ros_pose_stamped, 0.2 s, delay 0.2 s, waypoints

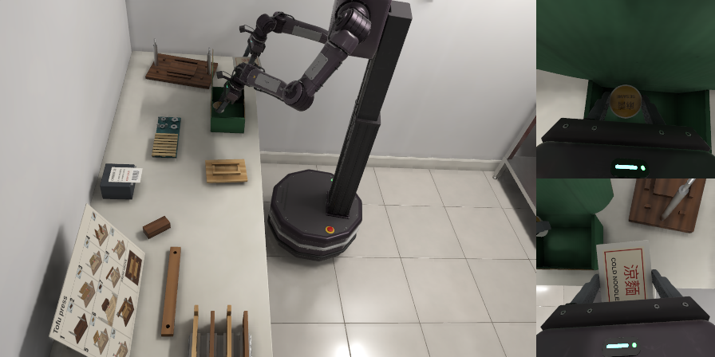R 478 -152 974, 33 10 -94, 28 -96 0, 90. L 552 112 896, 49 10 -87, 19 -98 -1, 55. Base. Camera 243 1749 2180, 2 -70 -72, -99 -13 10
right_pose: {position: {x: 0.4784, y: -0.1519, z: 0.9738}, orientation: {x: -0.975, y: -0.141, z: -0.172, w: 0.025}}
right_gripper: {position: 0.0896}
left_pose: {position: {x: 0.5519, y: 0.1122, z: 0.8958}, orientation: {x: -0.962, y: -0.092, z: -0.255, w: 0.028}}
left_gripper: {position: 0.0546}
base: {forward: 0.0000, left: 0.0000, turn_left: 0.000}

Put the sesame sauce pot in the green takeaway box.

right_pose: {position: {x: 0.4783, y: -0.1514, z: 0.9746}, orientation: {x: -0.975, y: -0.141, z: -0.172, w: 0.025}}
right_gripper: {position: 0.0830}
left_pose: {position: {x: 0.5519, y: 0.1122, z: 0.8408}, orientation: {x: -0.961, y: -0.093, z: -0.259, w: 0.024}}
left_gripper: {position: 0.0490}
base: {forward: 0.0003, left: -0.0002, turn_left: 0.000}
